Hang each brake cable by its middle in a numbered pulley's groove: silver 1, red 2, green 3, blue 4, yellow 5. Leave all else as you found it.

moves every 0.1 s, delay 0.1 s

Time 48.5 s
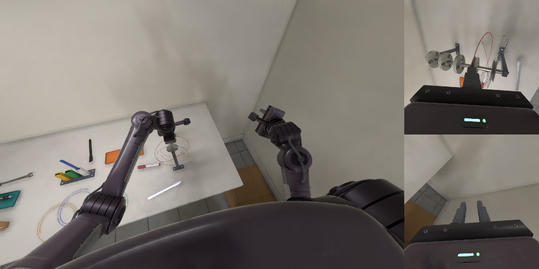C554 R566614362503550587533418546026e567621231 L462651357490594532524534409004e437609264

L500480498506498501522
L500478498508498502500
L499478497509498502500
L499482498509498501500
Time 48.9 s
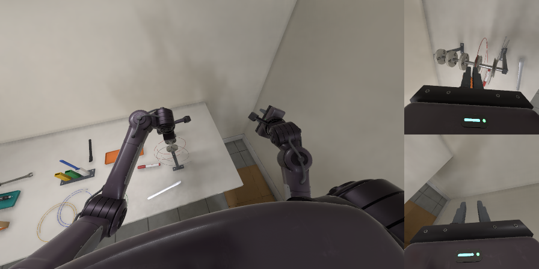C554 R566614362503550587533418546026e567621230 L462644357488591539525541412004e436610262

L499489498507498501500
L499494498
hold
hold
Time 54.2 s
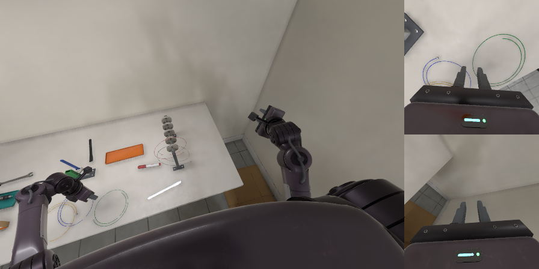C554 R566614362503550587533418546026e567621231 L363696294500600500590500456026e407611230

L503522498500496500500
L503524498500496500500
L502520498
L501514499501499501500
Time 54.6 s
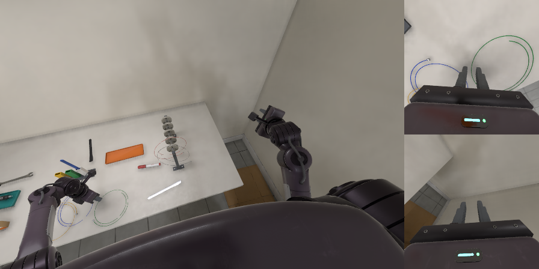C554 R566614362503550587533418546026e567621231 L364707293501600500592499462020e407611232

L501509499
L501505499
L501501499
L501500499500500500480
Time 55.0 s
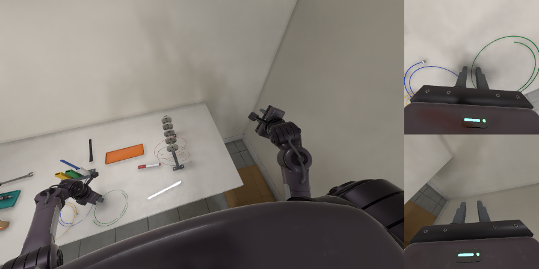C554 R566614362503550587533418546026e567621231 L364710293500600500593500462020e407611233

hold
hold
hold
hold
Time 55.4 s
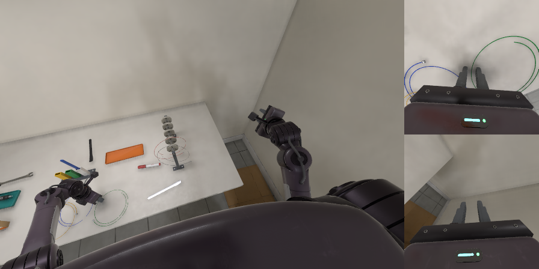C554 R566614362503550587533418546026e567621231 L364710293500600500593500462005e407611233

hold
hold
hold
L501499499
L501494500503500500500
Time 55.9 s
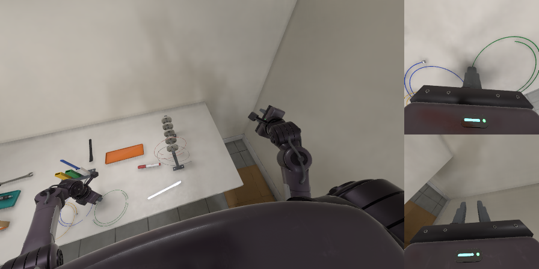C554 R566614362503550587533418546026e567621231 L364710293500600500593500462000e407611233

L501486502506501501500
L500480503508501502500
L501477503510502502500
L501474504512503502500
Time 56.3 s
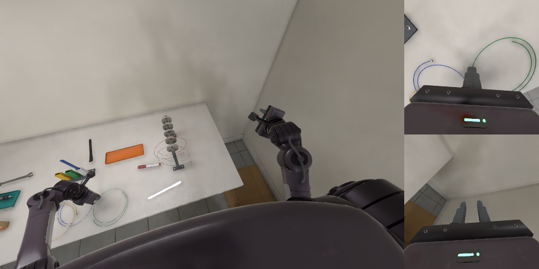C554 R566614362503550587533418546026e567621231 L364704294498600510592506461000e408612227

L501470506513503503500
L501465510513504505500
L502461513514506508500
L502459516514507510500
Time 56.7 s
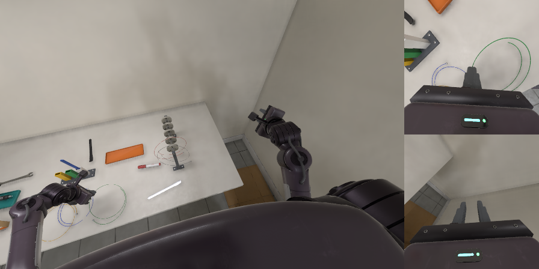C554 R566614362503550587533418546026e567621231 L364690298493595529589520458000e410614215

L502458518513508512500
L502457522511509516500
L503456525509509519500
L503455528508509521500e495493489
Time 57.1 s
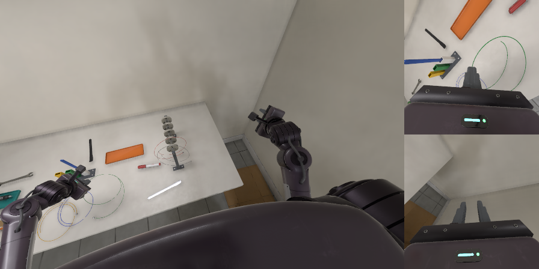C554 R566614363503550587533418546026e567621232 L365669309476584549573549453000e411611202

L503455530507509522500
L505455532505509522500
L505456533504508522500
L506458535503506520500
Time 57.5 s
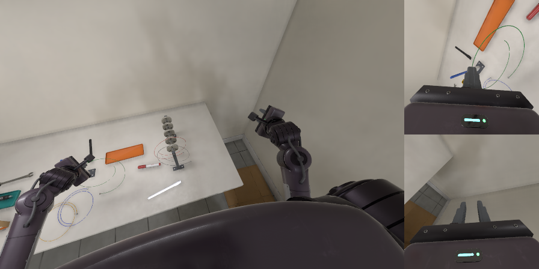C554 R566614363503550587533418546026e567621231 L366649323457568559546573449000e404607202

L507461537502505517500
L509463541501503514500
L510466543500502511500
L512469545499501508500
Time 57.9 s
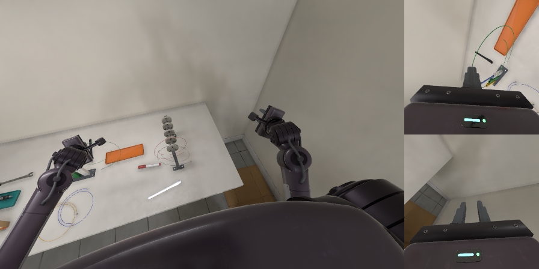C554 R566614363503550587533418546026e568621231 L370634341447558562526581448000e396603216

L514471546499501505500
L514473545499500503500
L514476543499500502500
L513479538498500501500
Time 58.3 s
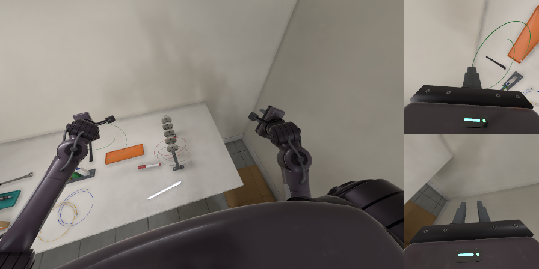C554 R566614362503550587533418546026e567621231 L374624359444556561522581446000e396602233

L511482532
L509485525499500501500
L507489519
L504492512
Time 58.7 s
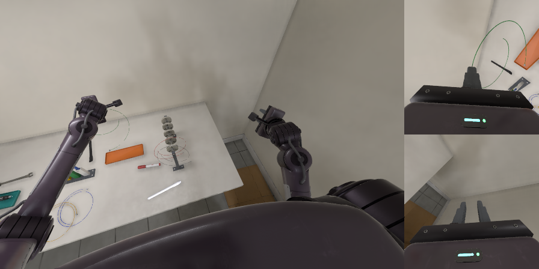C554 R566614362503550587533418546026e567620230 L378617372443557560521580444000e400599249

L503495507500500500500
L501497503
hold
L501499499
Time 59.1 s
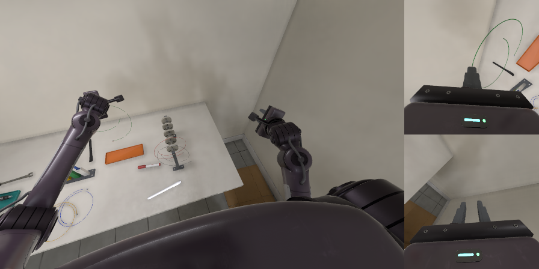C554 R566614362503550587533418546026e567620230 L379616376443557559521580444000e401598254

hold
hold
hold
B501500499
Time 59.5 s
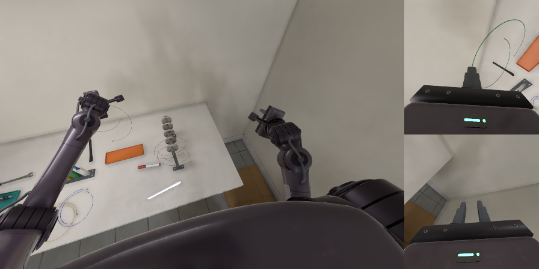C554 R566614362503550587533418546026e567620230 L379615376443557559521580444000e401598254

B505501490
B512501474
B520501456
B526502444
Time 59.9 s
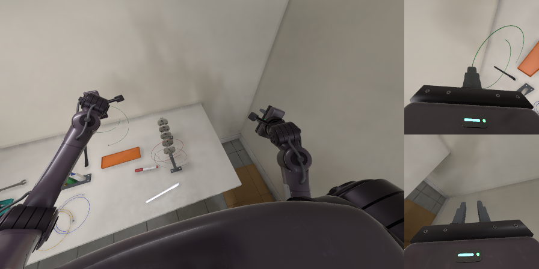C553 R566613363503549587533417546026e568621233 L379615377443557560521580444000e402598256

B529502439
B528502440
B524502448
B517501462
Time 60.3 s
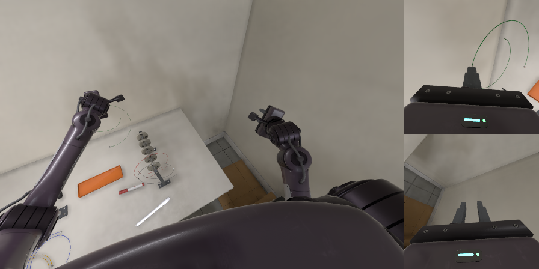C554 R566614362503550587533418546026e568620229 L379616376443557559521580443000e402597249

B509500480
hold
hold
hold
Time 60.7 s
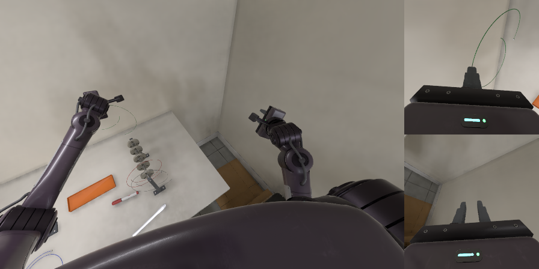C554 R566614361503550587533418546026e567620229 L379615375443557559521580444000e401598253

hold
hold
hold
hold
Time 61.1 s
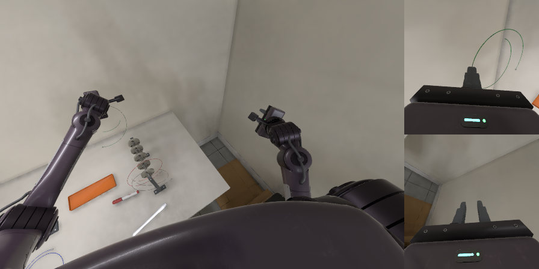C554 R566614362503550587533418546026e567620231 L379616376443557559521580444000e401598254

hold
hold
hold
hold
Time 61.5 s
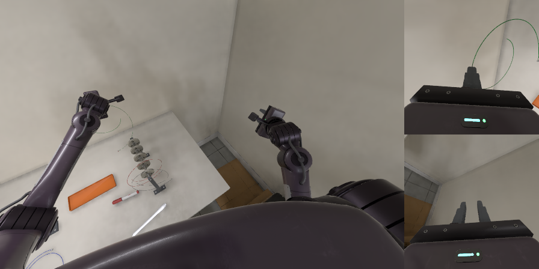C554 R566614362503550587533418546026e567620231 L379615376443557559521580444000e401598254

L511498503
L522495506499500499500
L528493507499500498500
L531493508499500498500
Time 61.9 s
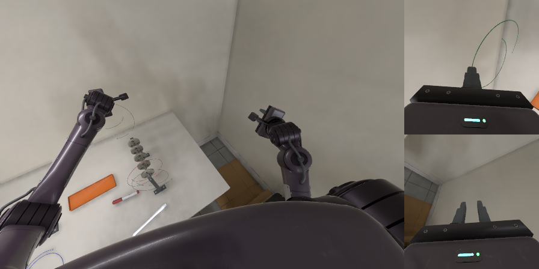C554 R566614362503550587533418546026e567620230 L387614378444558559522579443000e404597257

L537493509499501497500
L541492509499501497500
L544492507498500496500
L545492503498500496500
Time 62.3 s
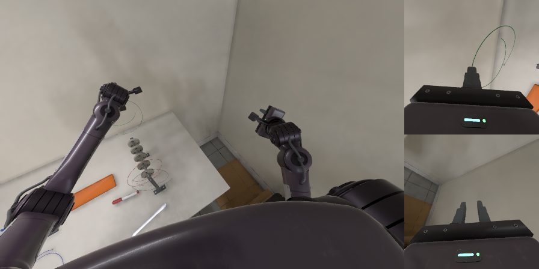C554 R566614362503550587533418546026e567620230 L402612382447561558525577441000e408596263

L544491496498500495500
L541492490498500494500
L537492484497500494500
L533493478497500494500
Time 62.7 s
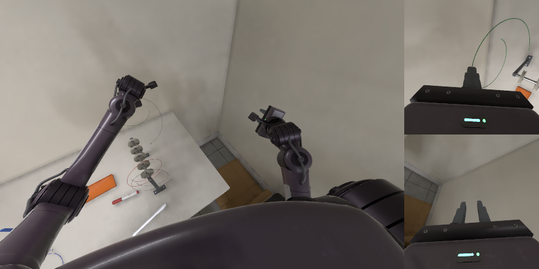C554 R566614362503550587533418546026e567620230 L422608379453569556532572438000e416597268

L529494472497500493500
L526495467497499493500
L523495466497499494500
L521496467497500494500
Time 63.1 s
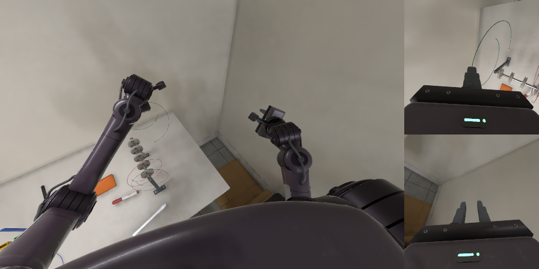C554 R566614362503550587533418546026e567620230 L434606367460575552539566436000e419602265

L518496470497500494500
L515497475497499495500
L512497480498499496500
L510498484498500497500
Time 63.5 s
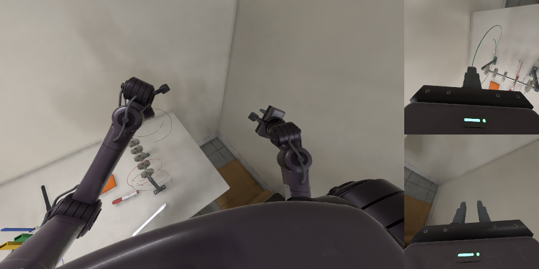C554 R566614362503550587533418546026e567620231 L442604356466580549544560434000e421606261

L506498489
L504499492499500499500
hold
hold
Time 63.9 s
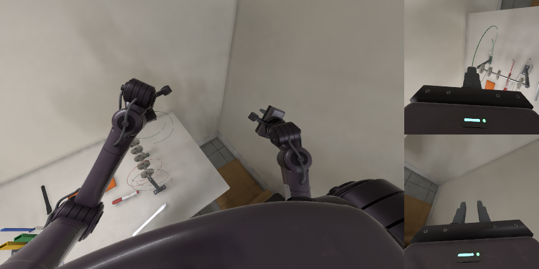C554 R566614362503550587533418546026e567620231 L444604353467581548545558432000e422607261

hold
hold
L499499498
L498499498
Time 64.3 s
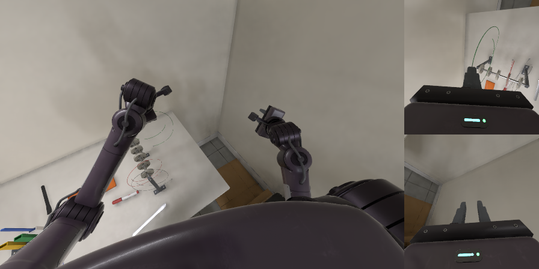C554 R566614362503550587533418546026e567620231 L444604353467581548545558432000e422607261

hold
hold
hold
hold
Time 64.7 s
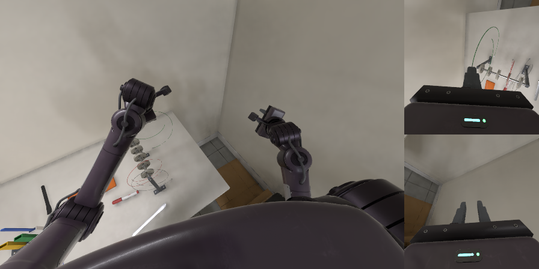C554 R566614362503550587533418546026e567620231 L443604353467581548545558432000e422607260

hold
hold
hold
hold
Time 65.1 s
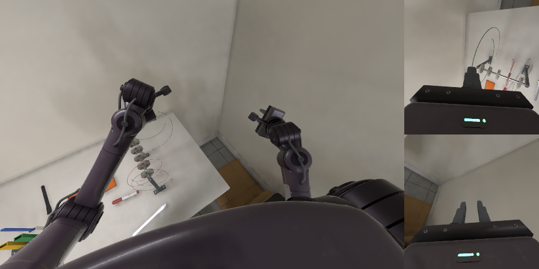C554 R566614362503550587533418546026e567620231 L443604353467581548545558432000e422607260

hold
hold
hold
hold
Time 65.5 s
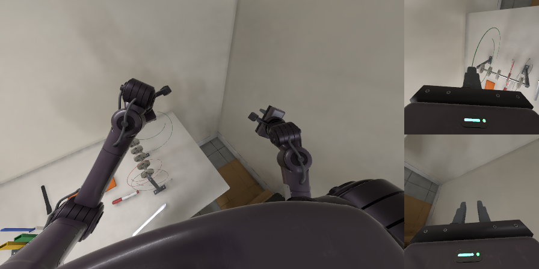C554 R566614362503550587533418546026e567620231 L443604353467581548545558432000e422607260

hold
hold
hold
hold
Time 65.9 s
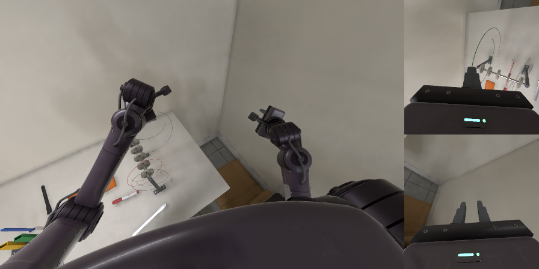C554 R566614362503550587533418546026e567620231 L443604353467581548545558432000e422607260

hold
hold
hold
hold
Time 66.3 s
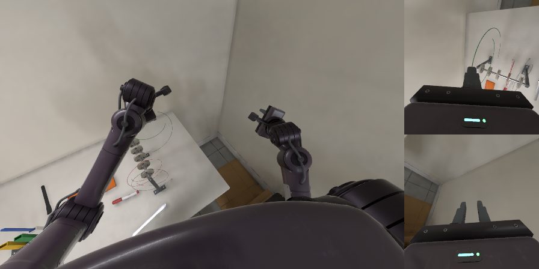C554 R566614362503550587533418546026e567620231 L443604353467581548545558432000e422607260

hold
hold
hold
hold
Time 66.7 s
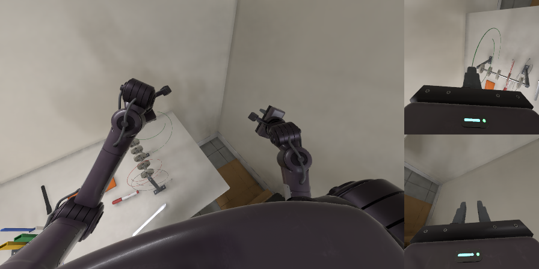C554 R566614362503550587533418546026e567620231 L443604353467581548545558432000e422607260

hold
hold
hold
hold
L492502493
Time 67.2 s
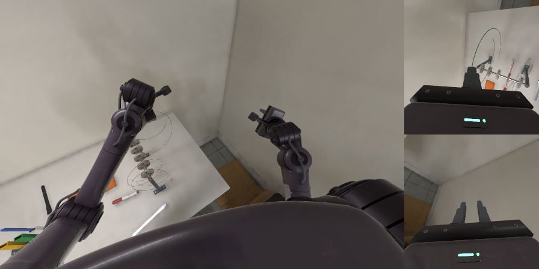C554 R566614362503550587533418546026e567620231 L443604353467581548545558432000e422607260

L483504486e491505486
L474505480500499499500e489508479
L468507477e491510473
L465509475499500499500e494512468
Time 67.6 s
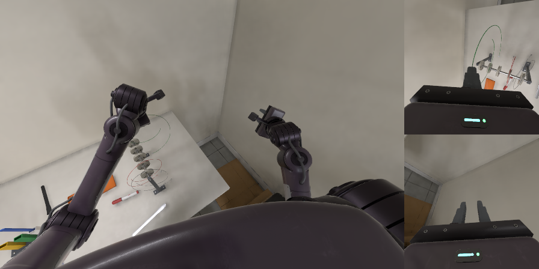C554 R566614362503550587533418546026e567620230 L435606346468582548546558433000e417611251

L464510474
L465513474498500499500
L468515476497499498500
L472519479496499498500
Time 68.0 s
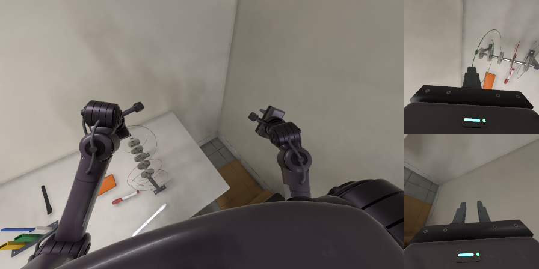C554 R566614362503550587533418546026e567621231 L420612336469583546547555431000e419617236

L474522481495500497500
L479525484494500496500
L484528487493500496500
L490530490492500496500
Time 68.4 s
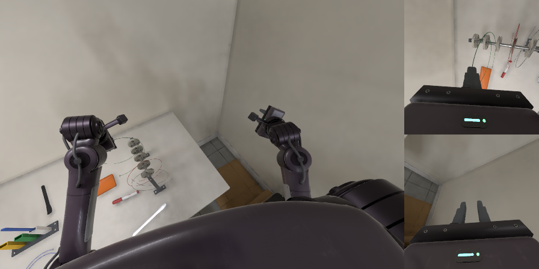C554 R566614362503550587533418546026e567621231 L410621329473588540550548428000e426620230

L496532493492500495500
L502530496492500495500
L508528499493500496500
L513523502494501497500
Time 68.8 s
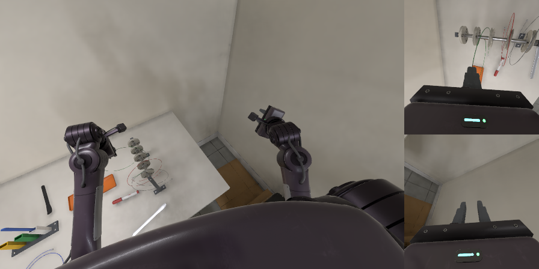C554 R566614362503550587533418546026e567621231 L408636326481594528553534422000e433622230

L518519504495501497500
L521514505496500497500
L521512505497500498500
L519510505497501498500
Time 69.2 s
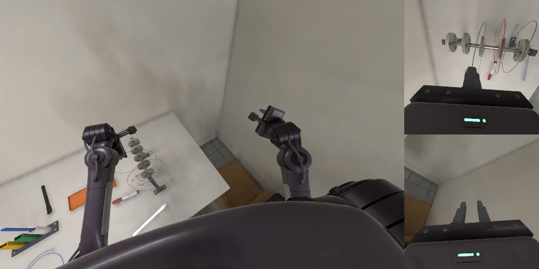C554 R566614362503550587533418546026e567621231 L415644328485596522553526420000e434622232

L517509504498501498500
L514508504498500498500
L511507503
L506505501
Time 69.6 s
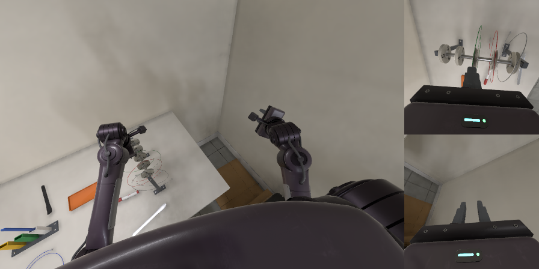C554 R566614362503550587533418546026e567621231 L423649331488598517554521418000e436622235

L503504500
hold
hold
hold
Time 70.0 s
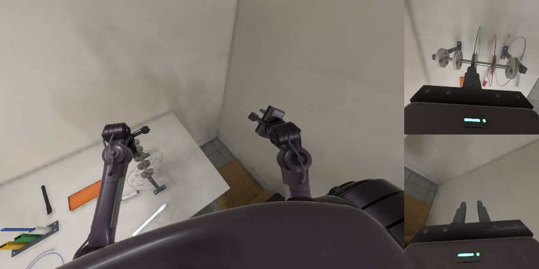C554 R566614362503550587533418546026e567621231 L424650331488598517554521418000e436622235

hold
hold
hold
hold
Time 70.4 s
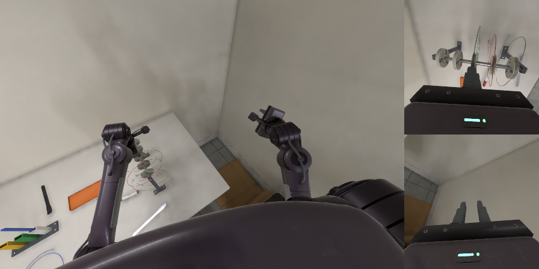C554 R566614362503550587533418546026e567621231 L424650331488598517554521418000e436622235

L500500499
L499503498499500500500
L498505498
L498505499500500499500
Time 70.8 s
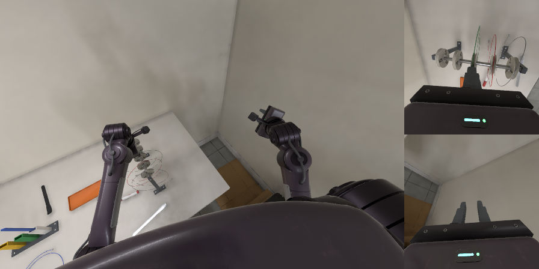C554 R566614362503550587533418546026e567621231 L424651331488598517554521418000e436622235

L499504498
L499502498
hold
hold
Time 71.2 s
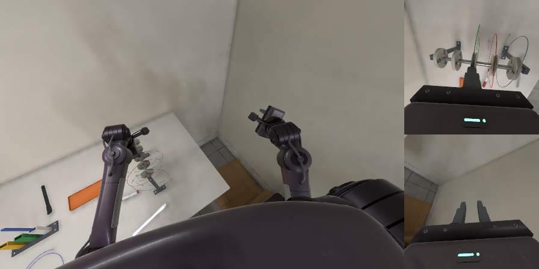C554 R566614362503550587533418546026e567621231 L423652331489598517554520418000e437622235

hold
L501501498500500500510
L501500498500500501507
L501497498
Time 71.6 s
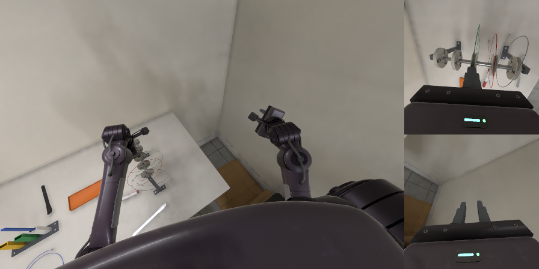C554 R566614362503550587533418546026e567621231 L423652331489598517554521418000e437622235

L501493498
L501486499502500501500
L500480499504499503526
L500478498506499504500
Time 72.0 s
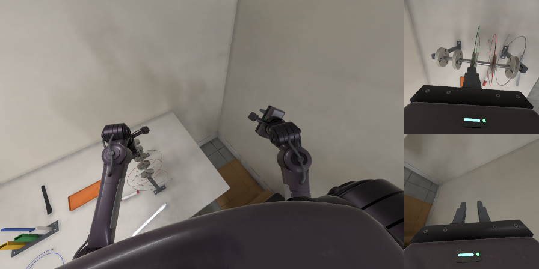C554 R566614362503550587533418546026e567621231 L424649331488598518554522418000e436622235

L501479498508500505500
L502484498508500505500
L501489498506500504500
L500494498
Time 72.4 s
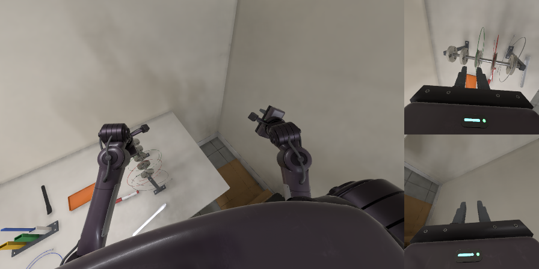C554 R566614362503550587533418546026e567621231 L424640331480593529552536422026e428621231

hold
hold
hold
hold
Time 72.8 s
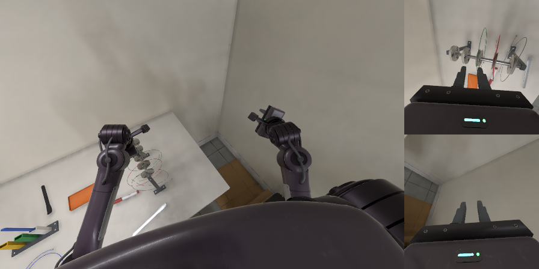C554 R566614362503550587533418546026e567621231 L425640331479593530552537423026e428621230

hold
hold
hold
hold
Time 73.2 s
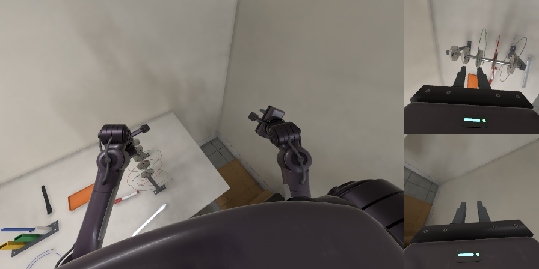C554 R566614362503550587533418546026e567621231 L425639331479593530552537423026e428621230

hold
hold
hold
hold
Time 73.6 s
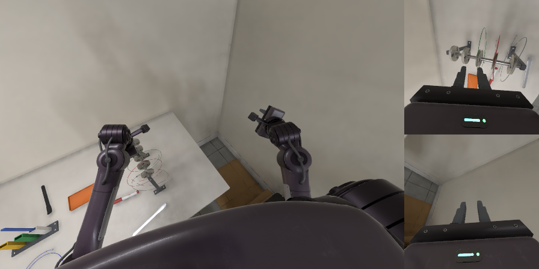C554 R566614362503550587533418546026e567621231 L425640331479593530552537423026e428621230

hold
hold
hold
B501503504
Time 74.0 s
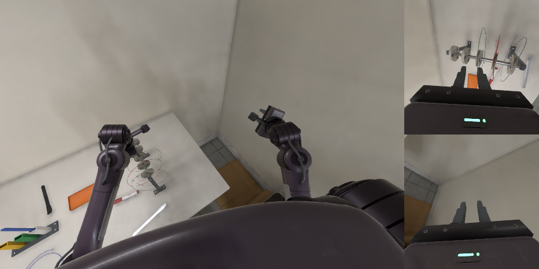C554 R566614362503550587533418546026e567621231 L425639331479593530552537423026e428621230

B501510513
B502518523
B503525533
B504532542
